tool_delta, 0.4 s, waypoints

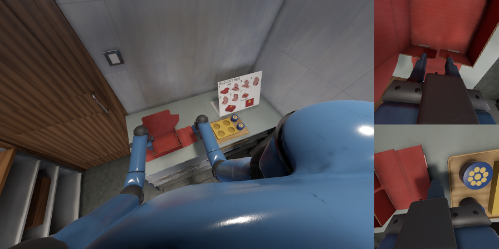R 73 858 489, -8 98 20, 93 0 38, 0. L -265 828 360, -3 100 8, 37 8 -93, 44. Base. Camera 898, 0 84 54, 100 0 0

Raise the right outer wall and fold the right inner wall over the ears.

R502499509500499500500 L499497520504499499498 B500500500
